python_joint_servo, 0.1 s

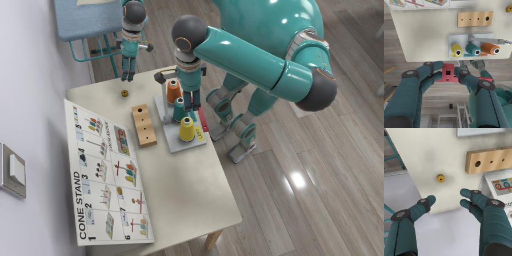R joints 125 77 -86 119 83 -73 6, 538 -181 131, 37 4 -93, 36 91 18, 47, tips 0 -33 145, 12 31 146, -12 31 147. L joints 145 66 -83 89 -62 105 -58, 504 163 314, 0 1 -100, -43 -90 -1, 17, tips 0 18 145, 12 -16 146, -12 -16 147. Torso joints 353. Base. Camera 784 523 964, -31 -38 -87, -79 61 2
right.servo_j([2.179, 1.351, -1.504, 2.085, 1.456, -1.274, 0.097])
right.gripper.move(0.047)
right.move_thumb(0.000, -0.033, 0.145)
right.move_index(0.012, 0.031, 0.146)
right.move_middle(-0.012, 0.031, 0.147)
left.servo_j([2.537, 1.146, -1.445, 1.546, -1.084, 1.839, -1.009])
left.gripper.move(0.017)
left.move_thumb(0.000, 0.018, 0.145)
left.move_index(0.012, -0.016, 0.146)
left.move_middle(-0.012, -0.016, 0.147)
torso.move(0.353)
base.move(0.000, 0.000, 0.000)

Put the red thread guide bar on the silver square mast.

right.servo_j([2.179, 1.351, -1.504, 2.085, 1.455, -1.273, 0.097])
left.servo_j([2.563, 1.042, -1.443, 1.549, -1.053, 1.804, -0.867])
left.gripper.move(0.002)
left.move_thumb(0.000, 0.002, 0.139)
left.move_index(0.012, -0.006, 0.143)
left.move_middle(-0.012, -0.004, 0.143)
